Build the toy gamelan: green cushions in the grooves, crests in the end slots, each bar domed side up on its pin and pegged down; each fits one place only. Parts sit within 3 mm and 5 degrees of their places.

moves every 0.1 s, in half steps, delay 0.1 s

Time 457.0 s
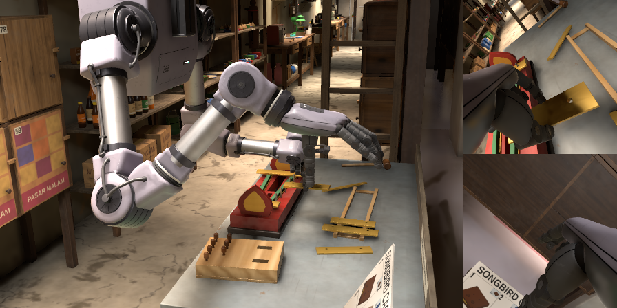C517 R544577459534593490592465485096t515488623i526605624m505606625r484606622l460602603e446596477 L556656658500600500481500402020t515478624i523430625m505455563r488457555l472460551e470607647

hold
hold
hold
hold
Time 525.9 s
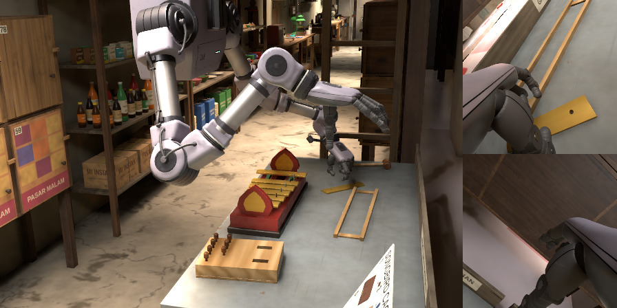C517 R564578519534593490592465485096t515488623i526605624m505606625r484606622l460602603e466596536 L598676728500600500445500583030t515484609i524422611m505456574r489460566l473462560e518589735

Lt500492499i499508498m500500498r500500498l500500498 B520524500
Lt500499500i500501499m500500501r500500501l500501500 B519523500
Li500500499m500500501r500500501l500500501 B511514500
Lm500500501r500500501l500500501
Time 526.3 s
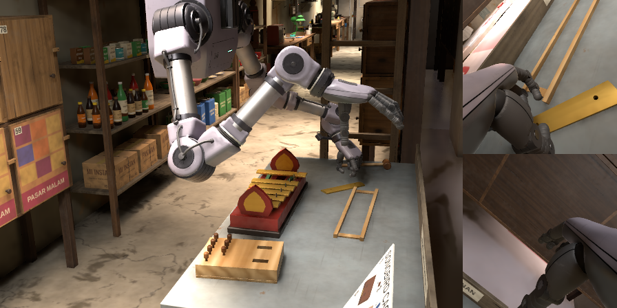C517 R574577525535593490592464485096t515488623i526605624m505606625r484606622l460602603e474596541 L608675735501600500445500583023t515480608i523426610m505457574r489460566l473463559e526589740

hold
hold
hold
hold
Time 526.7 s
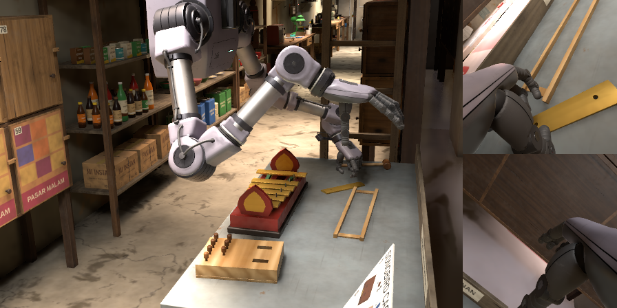C517 R573578525534593490592464485096t515488623i526605624m505606625r484606622l460602603e475596542 L608676734500600500445500583027t515482608i523425610m505456574r489460566l473462560e527589741

hold
L488506490
L476514482500498500500
L472520479
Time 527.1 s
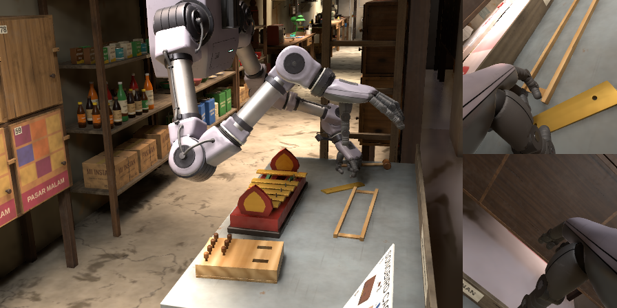C517 R573578525534593490592464485096t515488623i526605624m505606625r484606622l460602603e475596542 L605677733500600500444500583027t515482608i523425610m505456574r489460566l473462560e525590741

L481520485500498500500
L492512491
hold
hold
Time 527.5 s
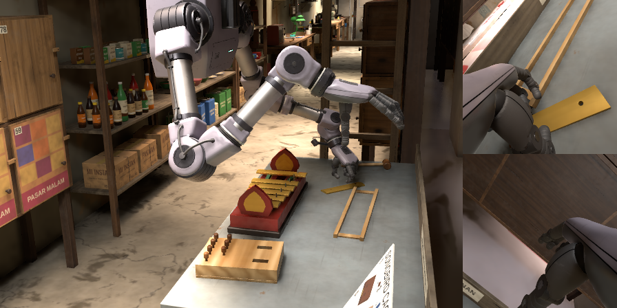C517 R573578525534593490592465485096t515488623i526605624m505606625r484606622l460602603e475596542 L603680730500600500443500582027t515482608i523425610m505456574r489460566l473462560e522591740

hold
hold
L500510502
L502520502
L502526498
